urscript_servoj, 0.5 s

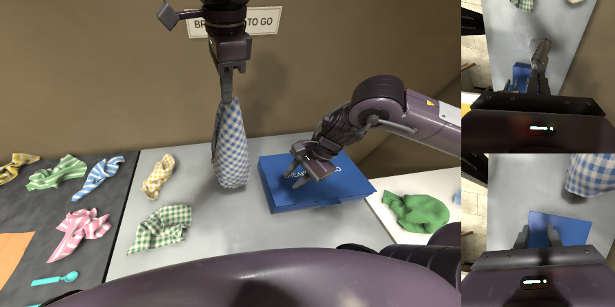R joints 100 79 -91 132 -84 20 40, 337 -239 232, -6 28 -96, 97 26 2, 35. L joints 159 -7 -132 83 -44 74 -80, 449 -48 469, 0 0 -100, 100 9 0, 2. Torso joints 764. Base. Head -8 52. Camera 129 -13 668, 61 -8 -79, -14 -99 0
servoj([1.7465, 1.3849, -1.5876, 2.3092, -1.4655, 0.3425, 0.6998]) # right
rq_move(173) # right
servoj([2.7811, -0.1169, -2.2987, 1.4444, -0.7656, 1.2873, -1.3912]) # left
rq_move(250) # left
set_torso([0.764])
set_base([0.000, 0.000, 0.0000])
set_head([-0.1393, 0.9057])

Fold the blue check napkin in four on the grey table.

servoj([1.9418, 1.3408, -1.7830, 2.3233, -1.4608, 0.3313, 0.7035]) # right
servoj([2.7834, -0.1409, -2.3272, 1.4269, -0.6860, 1.3042, -1.5109]) # left
rq_move(246) # left
set_base([0.000, 0.000, 0.0002])
